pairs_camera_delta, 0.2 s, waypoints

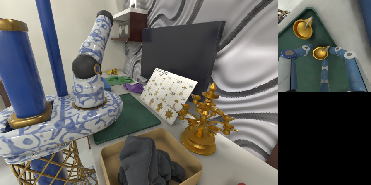R -324 44 1006, -4 92 39, 58 -29 76, 44, tips 0 -44 147, 20 12 147, -20 11 147. Base. Camera 1255, 4 -92 -39

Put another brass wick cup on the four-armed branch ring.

position x=+0 y=+0 z=+0 grip=-4 thumb thumb_x=+0 thumb_y=+5 thumb_z=+0 index index_x=-4 index_y=-2 index_z=+0 middle middle_x=+4 middle_y=-2 middle_z=+0 | base forward=+0 left=+0 turn_left=+0.0
